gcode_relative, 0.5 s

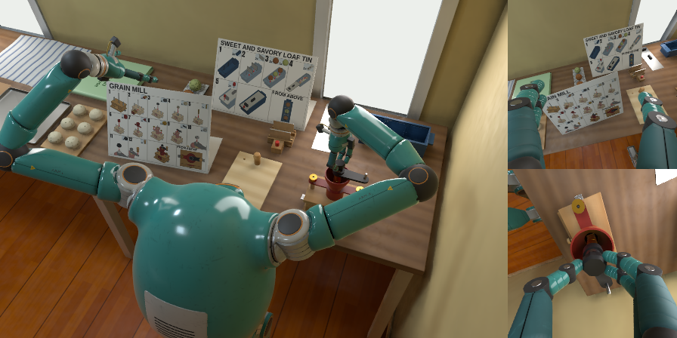R 411 -265 240, 1 -8 -100, 95 -30 3, 26, tips 0 -21 145, 12 22 146, -12 23 146. L 341 366 512, 79 -7 -61, -22 -96 -18, 126, tips 0 75 145, 12 -74 147, -12 -74 147. Base. Camera -520 -388 1338, 58 26 -77, 36 -93 -4

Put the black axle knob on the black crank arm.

T1 G91 G1 X2.2 Y-0.2 Z1.6 A0.5 B0.9 C-1.7 S33.1
T1 M100 (thumb) 0.0 -16.9 4.3
T1 M100 (index) 0.0 14.3 2.8
T1 M100 (middle) 0.0 14.7 2.8
